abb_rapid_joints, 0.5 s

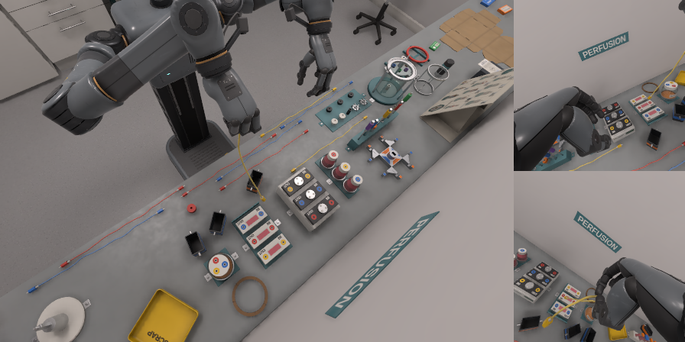R joints 97 54 -49 101 76 -103 65, 579 -79 1319, 1 0 -100, 100 -3 1, 0, tips 18 37 108, 24 51 109, 6 44 65, -13 42 58. L joints 62 93 -31 127 94 -72 63, 526 197 1227, -1 -31 -95, -100 0 1, 32, tips 17 -22 123, 26 -71 125, 6 -71 124, -13 -40 67. Torso joints 663. Base. Camera 827 -259 1780, -28 28 -92, 61 79 6
T_ROB_R: MoveAbsJ [96.6,54.5,-49.0,101.4,75.8,-103.1,64.9], vmax, fine, tool0;
T_ROB_R: g_MoveTo 0.0;
T_ROB_R: Set_thumb [17.8,37.5,107.7];
T_ROB_R: Set_index [24.3,51.0,109.2];
T_ROB_R: Set_middle [5.6,44.1,65.5];
T_ROB_R: Set_ring [-13.4,41.9,58.1];
T_ROB_L: MoveAbsJ [62.5,93.3,-31.0,127.4,94.1,-71.7,63.0], vmax, fine, tool0;
T_ROB_L: g_MoveTo 32.2;
T_ROB_L: Set_thumb [16.8,-22.4,123.4];
T_ROB_L: Set_index [25.7,-71.3,124.6];
T_ROB_L: Set_middle [5.6,-70.8,124.3];
T_ROB_L: Set_ring [-13.1,-40.0,66.9];
Set_torso [663.1];
Set_base [0.0,0.0,0.0];

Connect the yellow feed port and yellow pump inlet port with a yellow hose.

T_ROB_R: MoveAbsJ [96.6,54.5,-48.9,101.5,75.8,-103.2,65.0], vmax, fine, tool0;
T_ROB_R: Set_thumb [17.8,41.5,106.0];
T_ROB_R: Set_index [24.3,47.5,107.0];
T_ROB_R: Set_middle [5.6,44.1,65.4];
T_ROB_R: Set_ring [-13.3,42.0,58.0];
T_ROB_L: MoveAbsJ [62.5,93.4,-30.9,127.4,94.2,-71.7,63.0], vmax, fine, tool0;
T_ROB_L: g_MoveTo 32.3;
T_ROB_L: Set_thumb [16.7,-22.3,124.0];
T_ROB_L: Set_index [25.3,-71.5,124.6];
T_ROB_L: Set_middle [5.6,-71.0,124.4];
T_ROB_L: Set_ring [-13.1,-40.0,67.0];
Set_base [14.0,0.2,2.0];
